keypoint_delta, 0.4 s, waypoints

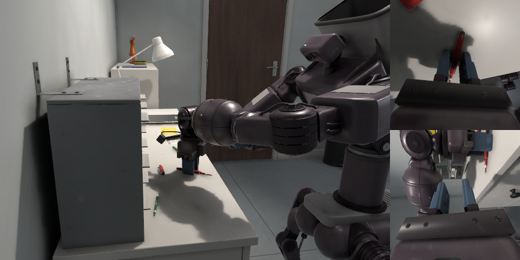R 144 283 922, -89 10 -44, -2 96 26, 27. L -6 380 888, 0 100 0, 41 0 91, 21. Camera 392, 1 27 96, 100 -2 0

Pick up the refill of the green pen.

R500500500 L500476489499500499499500499
